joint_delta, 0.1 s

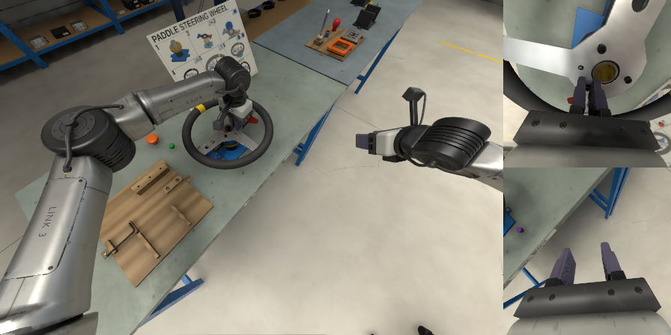R joints 98 74 -96 126 -115 61 47, 507 -330 183, 63 13 -76, 20 -98 0, 44. L joints 92 14 -95 69 -87 87 -161, 626 49 114, 0 0 -100, 58 81 0, 9. Torso joints 294. Base. Head 0 63. Camera 223 0 565, 45 0 -89, 0 -100 0

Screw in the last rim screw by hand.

L500500500499500500498515 B500500500
